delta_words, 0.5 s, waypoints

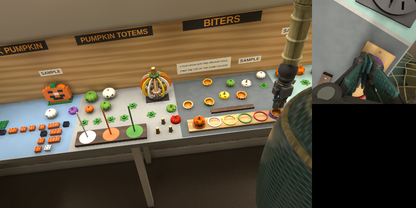R 534 998 1008, 0 100 0, 27 0 -96, 1. Base. Camera 1054, -8 67 74, 99 12 0

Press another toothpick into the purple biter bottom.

R up 9 tipaway 0 close 1 B500500500
